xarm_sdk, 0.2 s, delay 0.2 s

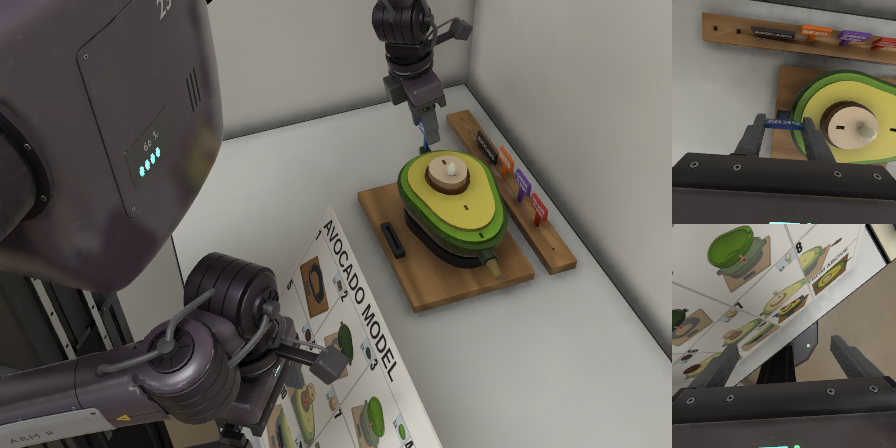R 213 -58 198, 9 0 -100, 0 -100 0, 110. L 234 542 136, 17 11 -98, 60 -80 1, 43. Base. Camera 447 -454 955, -25 66 -71, 95 31 -5
right.set_servo_cartesian([213.2, -57.5, 198.2, 180.0, -4.9, 0.0])
right.set_gripper_position(850)
left.set_servo_cartesian([233.8, 542.4, 136.4, 179.2, -11.7, 37.2])
left.set_gripper_position(331)
base.move(0.0, 0.0, 0.0)

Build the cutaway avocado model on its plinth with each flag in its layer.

right.set_servo_cartesian([213.7, -56.5, 198.2, 180.0, -4.9, 0.0])
left.set_servo_cartesian([234.1, 542.7, 133.6, 179.1, -11.7, 37.2])
left.set_gripper_position(447)
base.move(0.1, 0.0, 0.0)
